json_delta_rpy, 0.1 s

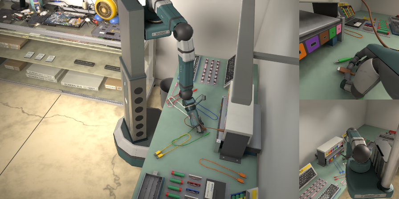R 143 -598 -3, 47 -30 -83, -52 -85 1, 2, tips 18 34 106, 19 57 109, 7 45 63. Base. Camera -495 -1496 1255, 24 68 -69, 95 -33 0

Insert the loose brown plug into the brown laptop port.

{"arm": {"position": {"x": 0.8, "y": -0.6, "z": 0.8}, "rotation": {"roll": -2.8, "pitch": -4.0, "yaw": -2.3}, "grip": 0.00}}
